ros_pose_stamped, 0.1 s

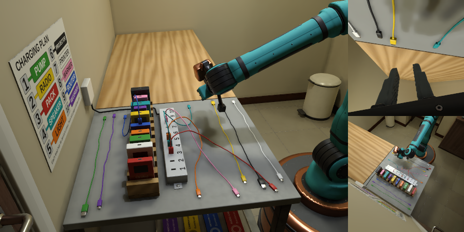R 557 -183 896, 0 -78 -62, 93 23 -30, 25. Base. Camera 774 774 1399, -6 -85 -53, -99 10 -4
pose: {position: {x: 0.5575, y: -0.1834, z: 0.8956}, orientation: {x: 0.502, y: 0.748, z: -0.361, w: 0.242}}
gripper: {position: 0.0249}
base: {forward: 0.0000, left: 0.0000, turn_left: 0.000}

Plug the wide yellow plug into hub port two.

pose: {position: {x: 0.5262, y: -0.2108, z: 0.8718}, orientation: {x: 0.609, y: 0.655, z: -0.330, w: 0.302}}
base: {forward: 0.0001, left: 0.0001, turn_left: 0.000}
